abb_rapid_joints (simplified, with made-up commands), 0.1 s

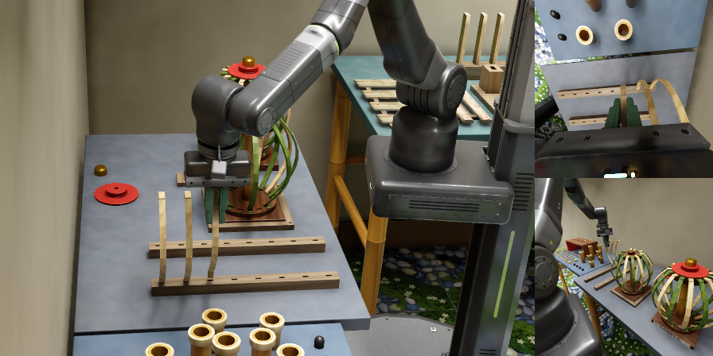R joints -53 52 61 -2 69 -46, 491 444 950, 1 -5 -100, 98 17 0, 10. Torso joints 471. Base. Camera 410 1807 1742, 0 -89 -46, -100 -2 5
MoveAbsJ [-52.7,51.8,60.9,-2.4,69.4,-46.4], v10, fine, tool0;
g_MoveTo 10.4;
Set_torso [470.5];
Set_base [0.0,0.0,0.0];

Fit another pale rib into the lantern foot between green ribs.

MoveAbsJ [-52.0,49.1,62.4,-2.2,70.2,-45.8], v150, fine, tool0;
g_MoveTo 0.4;
Set_base [0.1,0.2,0.0];
